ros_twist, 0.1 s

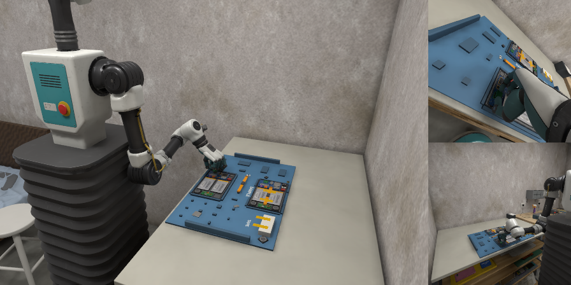R 335 -371 23, 0 0 -100, 0 -100 0, 7, tips 17 31 107, 18 61 108, 7 45 63, -10 42 56, -22 42 51. Base. Camera -761 -780 682, 86 32 -40, 36 -93 0

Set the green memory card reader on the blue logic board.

twist: {linear: {x: -0.002, y: 0.000, z: -0.024}, angular: {x: 0.00, y: -0.20, z: 0.08}}
gripper: {position: 0.000}
thumb: {thumb_x: 0.000, thumb_y: 0.000, thumb_z: 0.000}
index: {index_x: 0.000, index_y: 0.000, index_z: 0.000}
middle: {middle_x: 0.000, middle_y: 0.000, middle_z: 0.000}
ring: {ring_x: 0.000, ring_y: 0.000, ring_z: 0.000}
little: {little_x: 0.000, little_y: 0.000, little_z: 0.000}
cmd_vel: {linear: {x: 0.000, y: 0.000}, angular: {z: 0.00}}
